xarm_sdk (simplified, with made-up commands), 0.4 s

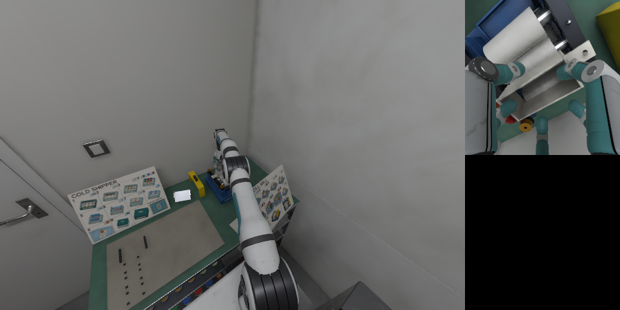R 746 -265 179, -5 0 -100, 100 1 -5, 79, tips 0 -49 147, 41 -14 146, 27 38 147, -28 38 146, -44 -15 146. Base. Camera 17 137 906, 67 -44 -60, -55 -83 0
arm.set_servo_cartesian([746.3, -265.2, 179.2, -177.0, -0.1, 90.5])
arm.set_gripper_position(425)
arm.move_thumb(0.0, -49.1, 146.7)
arm.move_index(41.3, -14.5, 145.8)
arm.move_middle(27.3, 37.8, 146.5)
arm.move_ring(-27.9, 37.8, 146.5)
arm.move_little(-44.3, -14.9, 146.4)
base.move(0.0, 0.0, 0.0)

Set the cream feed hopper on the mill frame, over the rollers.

arm.set_servo_cartesian([743.0, -203.5, 206.8, -176.6, -0.4, 87.3])
arm.set_gripper_position(611)
arm.move_thumb(0.0, -66.9, 146.7)
arm.move_index(68.2, -21.5, 146.3)
arm.move_middle(38.4, 53.5, 146.7)
arm.move_ring(-39.0, 53.6, 146.6)
arm.move_little(-65.3, -21.2, 146.3)
base.move(0.0, 0.1, 0.0)
